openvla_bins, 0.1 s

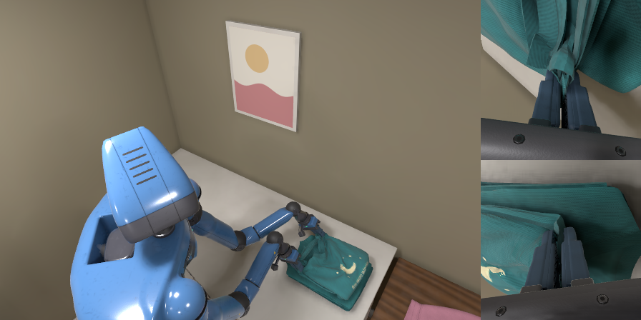R 280 512 1567, 56 70 43, -66 7 75, 10. L 417 384 1706, 70 63 34, -57 21 79, 9. Base. Camera 2286, -8 -77 -64

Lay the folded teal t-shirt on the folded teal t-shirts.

127 129 129 132 123 133 16 126 129 129 133 123 133 14 128 128 128
